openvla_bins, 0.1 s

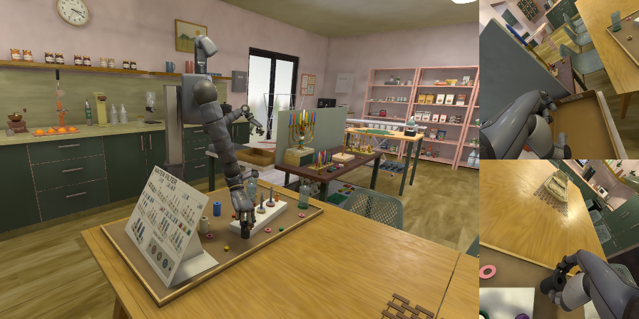R 24 254 994, -3 96 26, 46 25 -85, 29, tips 15 25 124, 24 68 125, 6 69 125, -10 40 63, -21 39 57. L 126 -175 1931, -4 96 26, -92 -13 36, 28, tips 16 -17 107, 16 -77 108, 6 -44 74, -10 -41 66, -21 -39 59. Base. Camera 1361, 3 -96 -27

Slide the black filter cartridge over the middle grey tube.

130 113 127 128 128 128 38 128 128 128 128 128 128 128 128 128 128 128 128 128 128 128 128 128 128 128 128 128 75 128 128 128 128 128 128 128 128 128 128 128 128 128 128 128 128 128 128
